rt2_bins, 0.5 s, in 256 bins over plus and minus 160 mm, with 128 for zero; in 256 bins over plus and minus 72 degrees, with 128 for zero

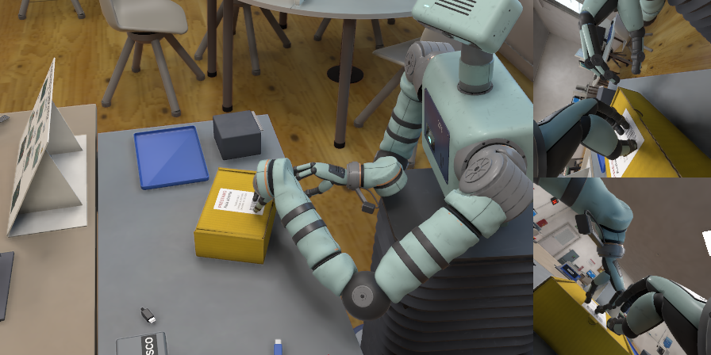R 395 -24 121, 76 -9 -64, 63 -11 76, 21, tips 13 23 104, 17 56 105, 3 56 105. L 485 -15 91, 35 -13 -93, 22 97 -6, 18, tips 12 -24 104, 18 -55 105, 4 -55 105. Base. Camera 536 1090 1025, -5 -79 -61, -100 6 0

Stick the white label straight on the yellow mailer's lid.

0 129 128 189 128 128 128 64 128 116 128 128 139 128 128 139 128 137 169 181 128 128 128 65 128 140 128 128 116 128 128 116 128 128 128 128
